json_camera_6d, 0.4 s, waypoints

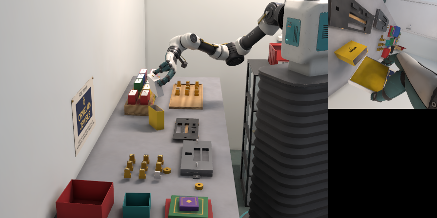R -34 -136 1955, -80 59 -12, 44 42 -79, 80, tips 15 0 125, 24 95 126, 7 95 126, -10 42 56, -22 41 51. Base. Camera 738, 0 -94 -34
{"arm": {"position": [-0.034, -0.136, 1.955], "rotation": [0.416, 0.688, 0.594, 0.435, 0.423, -0.795], "gripper": 0.080, "thumb": [0.015, 0.000, 0.125], "index": [0.024, 0.095, 0.126], "middle": [0.007, 0.095, 0.126], "ring": [-0.010, 0.042, 0.056], "little": [-0.022, 0.041, 0.051]}, "base": [0.000, 0.000, 0.000]}

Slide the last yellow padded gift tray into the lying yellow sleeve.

{"arm": {"position": [-0.034, -0.137, 1.955], "rotation": [0.416, 0.688, 0.594, 0.435, 0.423, -0.795], "gripper": 0.065, "thumb": [0.016, 0.013, 0.126], "index": [0.024, 0.086, 0.127], "middle": [0.006, 0.088, 0.125], "ring": [-0.010, 0.042, 0.056], "little": [-0.021, 0.041, 0.051]}, "base": [0.015, 0.051, 0.032]}
